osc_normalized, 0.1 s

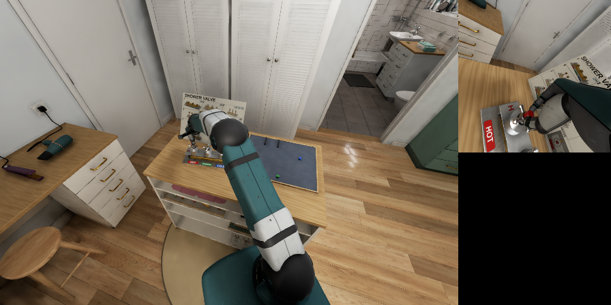R 755 148 124, 1 0 -100, 98 18 1, 6, tips 16 31 124, 16 59 126, 6 45 63. Base. Head -16 46. Camera -9 150 775, 68 -19 -71, -28 -96 0

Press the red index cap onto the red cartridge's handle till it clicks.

[-0.002, 0.004, -0.001, 0.000, 0.000, 0.000, 1.00, 0.000, 0.000, 0.000, 0.000, 0.000, 0.000, 0.000, 0.000, 0.000, 0.000, 0.000, 0.000, 0.000, 0.000]
